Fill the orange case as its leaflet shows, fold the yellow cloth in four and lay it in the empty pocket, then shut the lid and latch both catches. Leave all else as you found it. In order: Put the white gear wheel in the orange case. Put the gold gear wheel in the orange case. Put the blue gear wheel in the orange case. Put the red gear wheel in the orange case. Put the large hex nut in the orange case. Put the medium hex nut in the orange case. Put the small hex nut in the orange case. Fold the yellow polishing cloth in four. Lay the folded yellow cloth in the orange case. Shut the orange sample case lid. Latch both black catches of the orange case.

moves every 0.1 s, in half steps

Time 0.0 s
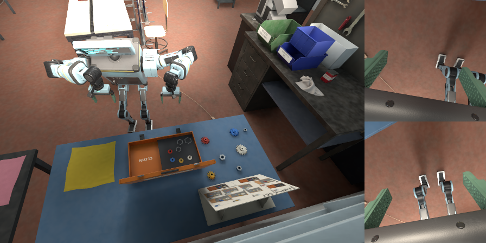C556 R390705430500600500400500496110e319666458 L495720446501600500400501497110e526669516

hold
R500496500 L500496500
R500488500e501504493 L500488500e497484503
R501478501e502502491 L500478500e496468504
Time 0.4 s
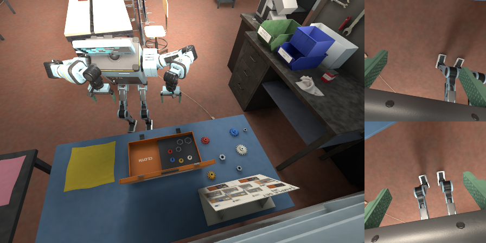C556 R390703430500600500400500496110e320666457 L495718446500600499400500497110e526668517

R499468501e504492493 L500468500e495458506
R499460501e504482496 L499460501e493454505
R500450500e507474498 L500450500e492448506
R500446500499500501500e510470501 L500446500499500499500e492446506
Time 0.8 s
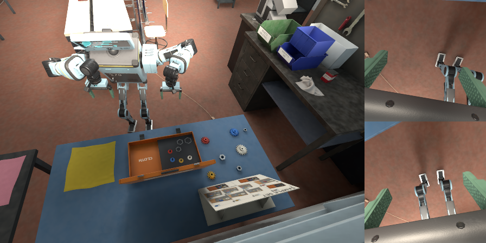C556 R390693430500600500400500496110e321662456 L495708446501600499400501497110e525658518

R500452500e506468503 L500452500e495450506
R501458501e503468503 L500458500e496454504
R500458500499500499500e502466504 L500458500e496452504
R500458500e502464504 L500458500499500501500e495452506
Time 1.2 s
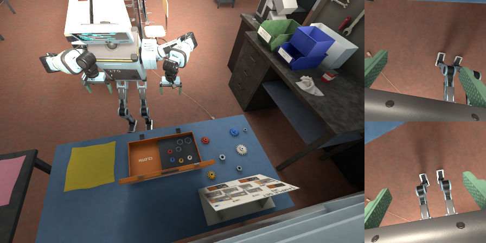C556 R390683430501600499400501496110e322655457 L495698446501600499400501497110e523647518

R499456501e505464507 L500456500e495452506
R501458501e506464505 L501458501e494454503
R500458500e505462507 L501458501e494452503
R500458500e503462508 L500458500e494450503
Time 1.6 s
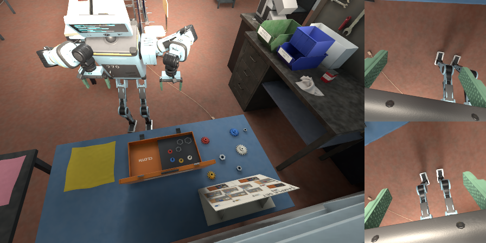C556 R390673430501600499400501496110e323647459 L495688446500600498400500497110e522636520

R499460501e503462508 L499458501e493450505
R499458501e505460510 L500456500e493450505
R500458500499500501500e505458513 L500458500499500499500e493448505
R501456501e506456514 L500458500e492446506
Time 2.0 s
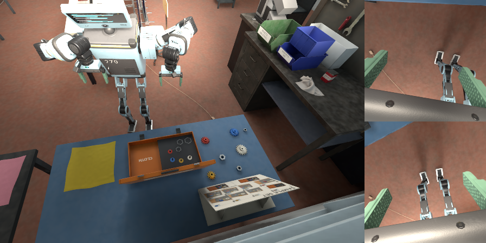C556 R390663431500600498400500496110e324638461 L495679446501600498400501497110e520624520

R501460501e505458515 L501460501e490448505
R500464500e506462517 L500464500e490450505
R500462500e506462520 L500462500e490450505
R500462500e509460522 L500462500e487448505
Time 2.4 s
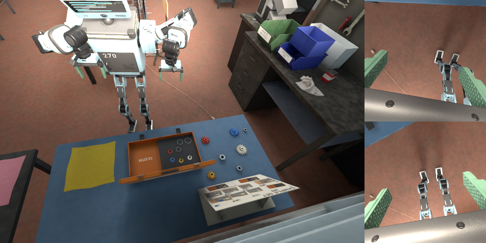C556 R390654431500600498400500496110e326628465 L495670446501600497400501497110e518613521

R499472499e511466524 L500470500e486454501
R500484497503500500500e514474526 L501482499501500501500e484460496
R501498496e512488517 L500496497503500500500
R500508494503500500500e507502504 L500506497503500500500
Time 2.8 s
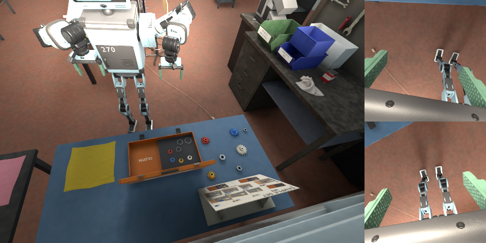C556 R390652430500600500400500496110e329622470 L495667446501600499400501497110e515604521

L500510497
R501492499
hold
hold
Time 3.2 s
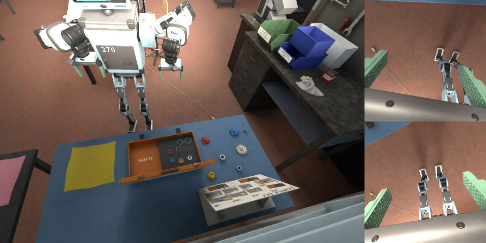C556 R390652430500600501400500496110e329624469 L495668446500600500400500497110e515605520

hold
B501501501
B502504502
B503506502
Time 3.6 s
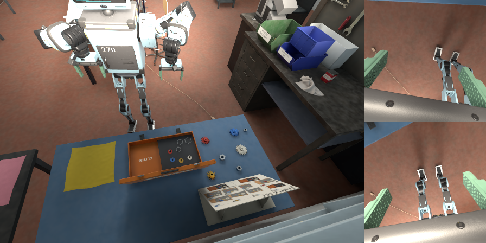C556 R391652429500600501400500496110e330624469 L496668446501600500400501497110e515605520

B505508503
B506510504
B507513505
B509515506
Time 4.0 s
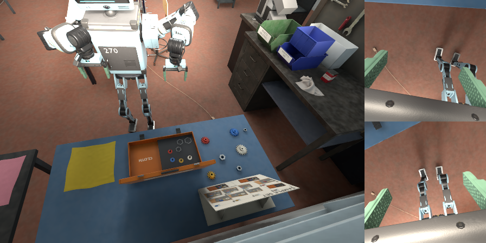C556 R398652427500600501400500494110e336624466 L502668444501600500400501495110e520605519

B510517507
B511518508
B512520509
L500498500 B513522509
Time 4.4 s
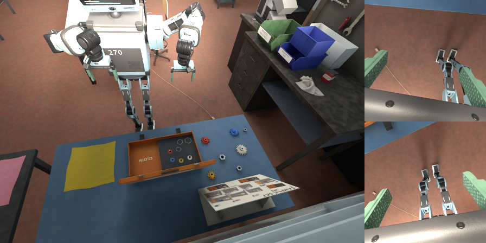C556 R410652422500600501400500492110e346624460 L514668442501600500400501493110e529605518

B514525510
B515527511
B516528512
B517529512
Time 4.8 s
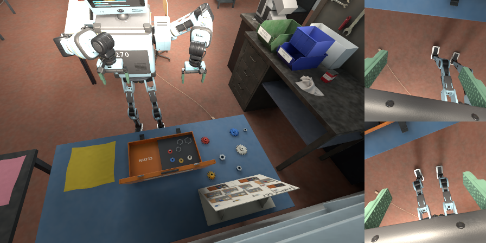C556 R427652417500600501401500488110e361623452 L530668440501600500401500489110e542605516

B518530513
B518532513
R500500500 B519534514
B520535514
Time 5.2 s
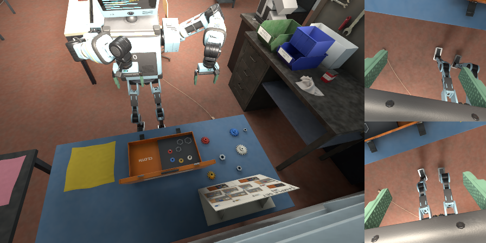C556 R447652410500600501401500484110e379623444 L549667439501600499401501485110e558605515

B521536515
B521536515
B521537516
B522538516
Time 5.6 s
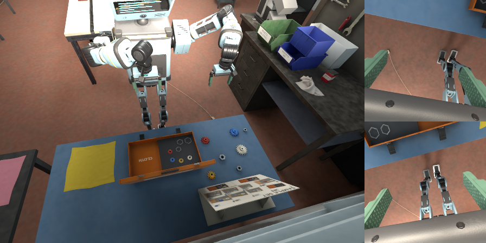C556 R471652404500600501402500479110e401624435 L571667438501600500402501481110e576605515

B522539516
B523540516
B523540516
B523540517
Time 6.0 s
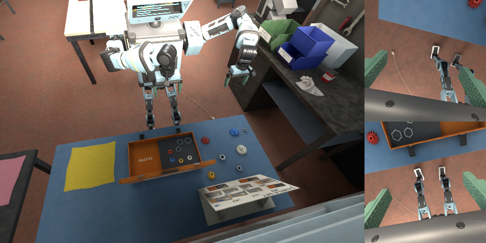C556 R496652399500600501403500474110e425623426 L595668437501600500403500476110e596605515

B522540517
B522540516
B523540516
B523539517
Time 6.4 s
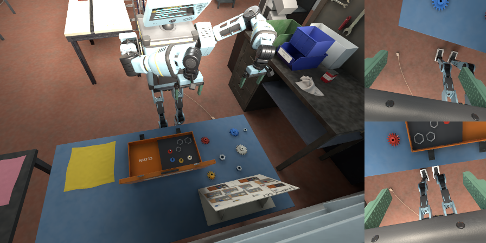C556 R522652396500600501405500470110e450623419 L619667439501600499404500471110e616605516

B523539517
B522539516
B521538515
B521537515
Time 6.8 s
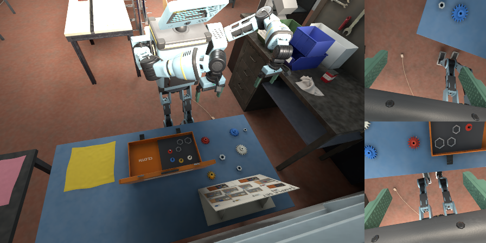C556 R547652394500600501406500465110e474623413 L642667441501600500406500466110e635605518

B521536515
B520535515
B520534514
B519533513
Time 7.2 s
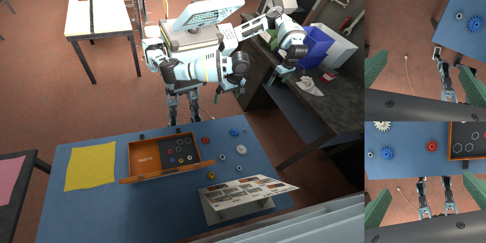C556 R570652392500600501408500461110e496623408 L662668444501600500408500462110e652605521

B518532513
B517530513
B517529512
B516527511
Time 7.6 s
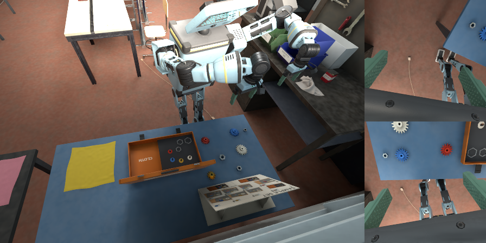C556 R590652392500600501410500457110e516623405 L680667448501600500409500458110e667605524

B514525511
B513523510
B513522509
B512520508
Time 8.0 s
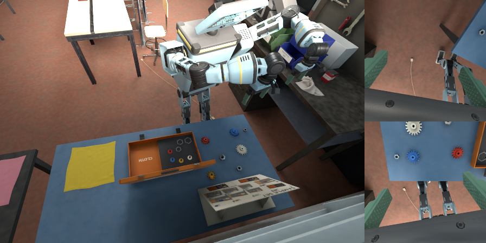C556 R605652393500600501411500454110e531623404 L693667451501600500410500456110e679605527

B510518507
B509515506
B508513506
B507511505
